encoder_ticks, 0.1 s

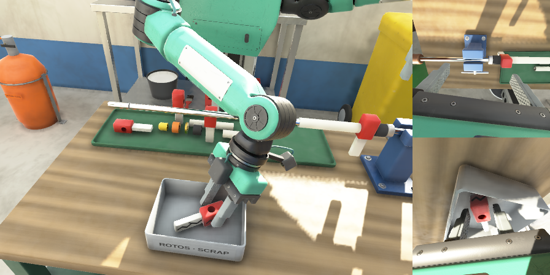R joints 88 -19 -105 37 -104 86 -72, 725 127 30, 29 -32 -90, 76 65 1, 42. L joints 140 71 -125 102 107 -99 28, 507 473 264, 0 0 -100, 0 -100 0, 110. Torso joints 546. Camera 1035 193 454, -76 -21 -62, -29 96 3
3045,1827,849,2469,860,3028,1233,42,3642,2858,621,3213,3264,918,2364,110,546

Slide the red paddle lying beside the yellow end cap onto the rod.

3055,1831,853,2475,865,3036,1232,42,3642,2859,622,3214,3264,918,2364,110,546
